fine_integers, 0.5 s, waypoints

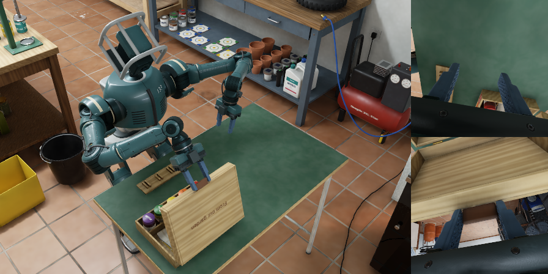R 627 -162 311, 62 1 -79, 0 100 1, 50. L 364 216 181, 0 -21 -98, 100 2 0, 59. Base. Camera 1342 -797 1333, -56 51 -65, 68 73 0
62700,-16206,31053,103,24737,163,5018,36374,21564,18132,20951,21276,-2173,5947,0,0,0

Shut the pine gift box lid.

57294,-16207,29559,118,24817,175,4779,36408,21538,18116,20949,21247,-2088,5947,-3,15,1
